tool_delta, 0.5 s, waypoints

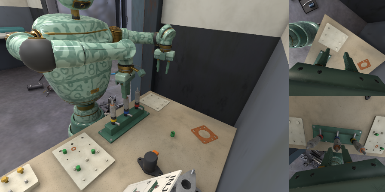R -69 356 588, 0 100 0, -33 0 -94, 28. L 128 311 814, 0 100 0, 93 0 -36, 45. Base. Camera 543, 3 52 85, 100 -6 0

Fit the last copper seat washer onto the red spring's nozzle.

R475547463500500500500 L500500500 B500500500
